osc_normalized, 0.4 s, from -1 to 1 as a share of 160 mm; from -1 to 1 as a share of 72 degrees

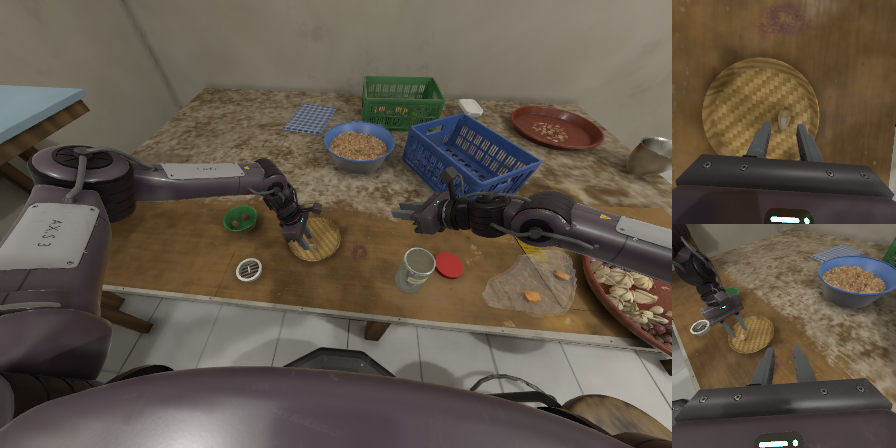R 533 -129 225, 53 62 -58, 76 -65 0, 26. L 531 137 44, -2 -27 -96, -100 6 0, 36. Base. Head 5 52. Camera 129 6 668, 61 5 -79, 9 -100 0

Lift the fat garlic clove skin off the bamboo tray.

[-0.001, 0.003, 0.000, 0.000, 0.000, 0.000, 0.53, 0.001, -0.036, -0.125, 0.000, 0.001, -0.003, 0.35, 0.000, 0.000, 0.000, 0.000, 0.000]
